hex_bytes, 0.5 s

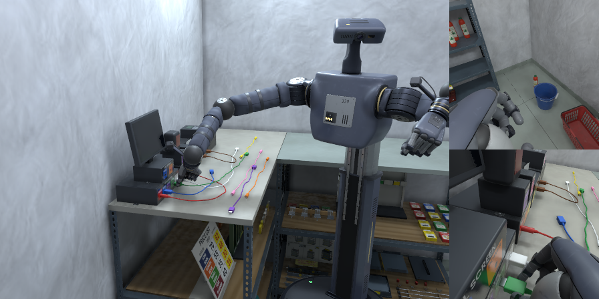R -185 598 1530, -45 88 17, 31 -3 95, 7, tips 15 30 124, 16 60 126, 7 44 65, -10 43 57, -22 41 52. L 490 326 1050, -45 86 22, 43 0 90, 15, tips 17 -26 106, 17 -68 108, 7 -44 74, -10 -40 66, -21 -39 60. Base. Camera 636, 0 29 96, 100 0 0

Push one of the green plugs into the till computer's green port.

8327F281C800800800FFF80D8277EF8097C87E880080C7F17F47FD7F4800800800800800800800800800D79800800800800800800800800800800800800800800800800800800
